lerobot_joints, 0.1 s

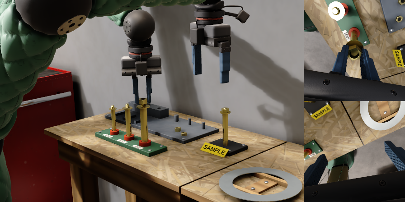R joints -13 127 27 111 127 -86 33, 620 -417 250, 0 0 -100, 0 -100 0, 110. L joints 138 9 -115 111 133 -65 147, 554 -161 142, 0 1 -100, 92 -40 0, 23. Torso joints 510. Camera -20 -1440 506, 41 87 -26, 90 -44 -5
{"right_j1.pos": -12.6, "right_j2.pos": 127.3, "right_j3.pos": 27.3, "right_j4.pos": 111.3, "right_j5.pos": 127.4, "right_j6.pos": -86.2, "right_j7.pos": 33.3, "right_grip.pos": 100, "left_j1.pos": 138.4, "left_j2.pos": 9.2, "left_j3.pos": -114.7, "left_j4.pos": 110.5, "left_j5.pos": 133.5, "left_j6.pos": -65.4, "left_j7.pos": 146.8, "left_grip.pos": 21, "t1.pos": 509.6}

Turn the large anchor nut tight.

{"right_j1.pos": -12.6, "right_j2.pos": 127.3, "right_j3.pos": 27.3, "right_j4.pos": 111.3, "right_j5.pos": 127.4, "right_j6.pos": -86.2, "right_j7.pos": 33.3, "right_grip.pos": 100, "left_j1.pos": 138.3, "left_j2.pos": 9.5, "left_j3.pos": -114.6, "left_j4.pos": 110.9, "left_j5.pos": 133.0, "left_j6.pos": -65.1, "left_j7.pos": 146.1, "left_grip.pos": 0, "t1.pos": 509.7}
